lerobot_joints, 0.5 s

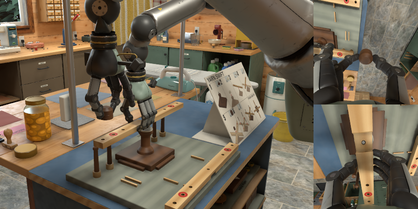R joints 114 9 -122 86 -65 26 -4, 567 -51 167, -1 -2 -100, -99 17 1, 30, tips 0 -25 144, 23 23 147, 0 23 146, -23 23 147. L joints 134 31 -125 104 -72 34 61, 526 195 298, 0 -1 -100, 9 100 -1, 27, tips 0 24 145, 23 -79 145, 0 -21 146, -23 -79 145. Torso joints 810. Base. Camera 126 819 548, 38 -87 -31, -92 -40 2
{"right_j1.pos": 114.3, "right_j2.pos": 8.5, "right_j3.pos": -122.2, "right_j4.pos": 86.0, "right_j5.pos": -64.8, "right_j6.pos": 26.0, "right_j7.pos": -4.1, "right_grip.pos": 24, "right_thumb_x.pos": 0.0, "right_thumb_y.pos": -25.3, "right_thumb_z.pos": 144.5, "right_index_x.pos": 23.0, "right_index_y.pos": 22.7, "right_index_z.pos": 147.0, "right_middle_x.pos": 0.0, "right_middle_y.pos": 22.8, "right_middle_z.pos": 146.4, "right_ring_x.pos": -23.0, "right_ring_y.pos": 22.6, "right_ring_z.pos": 146.5, "left_j1.pos": 134.4, "left_j2.pos": 31.2, "left_j3.pos": -124.7, "left_j4.pos": 103.6, "left_j5.pos": -72.2, "left_j6.pos": 33.5, "left_j7.pos": 61.3, "left_grip.pos": 22, "left_thumb_x.pos": 0.0, "left_thumb_y.pos": 23.7, "left_thumb_z.pos": 144.7, "left_index_x.pos": 23.0, "left_index_y.pos": -79.5, "left_index_z.pos": 145.0, "left_middle_x.pos": 0.0, "left_middle_y.pos": -21.4, "left_middle_z.pos": 146.2, "left_ring_x.pos": -23.0, "left_ring_y.pos": -79.5, "left_ring_z.pos": 145.0, "t1.pos": 809.8, "forward.pos": 0.0, "left.pos": 0.0, "turn_left.pos": 0.0}

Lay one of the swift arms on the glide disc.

{"right_j1.pos": 113.2, "right_j2.pos": 8.5, "right_j3.pos": -122.5, "right_j4.pos": 86.1, "right_j5.pos": -64.3, "right_j6.pos": 24.9, "right_j7.pos": -3.9, "right_grip.pos": 12, "right_thumb_x.pos": 0.0, "right_thumb_y.pos": -2.0, "right_thumb_z.pos": 135.9, "right_index_x.pos": 23.0, "right_index_y.pos": 9.2, "right_index_z.pos": 142.9, "right_middle_x.pos": 0.0, "right_middle_y.pos": 11.4, "right_middle_z.pos": 142.8, "right_ring_x.pos": -23.0, "right_ring_y.pos": 10.3, "right_ring_z.pos": 142.8, "left_j1.pos": 134.4, "left_j2.pos": 31.2, "left_j3.pos": -124.7, "left_j4.pos": 103.6, "left_j5.pos": -72.2, "left_j6.pos": 33.5, "left_j7.pos": 61.3, "left_grip.pos": 10, "left_thumb_x.pos": 0.0, "left_thumb_y.pos": 8.3, "left_thumb_z.pos": 139.1, "left_index_x.pos": 23.0, "left_index_y.pos": -79.4, "left_index_z.pos": 145.1, "left_middle_x.pos": 0.0, "left_middle_y.pos": 1.8, "left_middle_z.pos": 137.3, "left_ring_x.pos": -23.0, "left_ring_y.pos": -79.4, "left_ring_z.pos": 145.1, "t1.pos": 809.8, "forward.pos": 0.1, "left.pos": 0.0, "turn_left.pos": 0.0}
